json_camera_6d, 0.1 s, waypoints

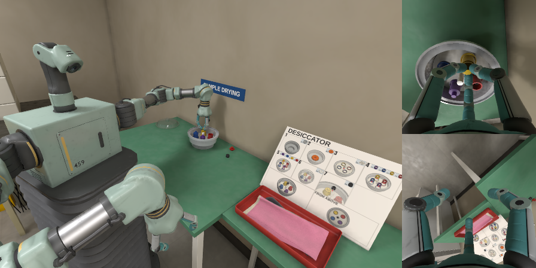R -74 265 550, 16 68 72, 45 -69 56, 80, tips 0 -48 147, 41 24 147, -42 24 147. L 19 -42 1278, -3 90 44, 63 -33 70, 9, tips 0 9 146, 11 -7 146, -13 -8 146. Base. Camera 616, 3 -90 -44
{"right": {"position": [-0.074, 0.265, 0.550], "rotation": [-0.878, -0.236, 0.417, 0.452, -0.694, 0.560], "gripper": 0.080, "thumb": [0.000, -0.048, 0.147], "index": [0.041, 0.024, 0.147], "middle": [-0.042, 0.024, 0.147]}, "left": {"position": [0.019, -0.042, 1.278], "rotation": [-0.776, -0.296, 0.558, 0.630, -0.325, 0.705], "gripper": 0.009, "thumb": [0.000, 0.009, 0.146], "index": [0.011, -0.007, 0.146], "middle": [-0.013, -0.008, 0.146]}, "base": [0.000, 0.000, 0.000]}

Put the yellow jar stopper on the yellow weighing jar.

{"right": {"position": [-0.074, 0.265, 0.550], "rotation": [-0.878, -0.236, 0.416, 0.452, -0.695, 0.559], "gripper": 0.081, "thumb": [0.000, -0.049, 0.147], "index": [0.042, 0.024, 0.147], "middle": [-0.042, 0.024, 0.147]}, "left": {"position": [0.019, -0.038, 1.280], "rotation": [-0.770, -0.301, 0.562, 0.637, -0.317, 0.703], "gripper": 0.000, "thumb": [-0.001, 0.004, 0.143], "index": [0.004, -0.003, 0.142], "middle": [-0.005, -0.005, 0.142]}, "base": [0.000, 0.000, -0.001]}
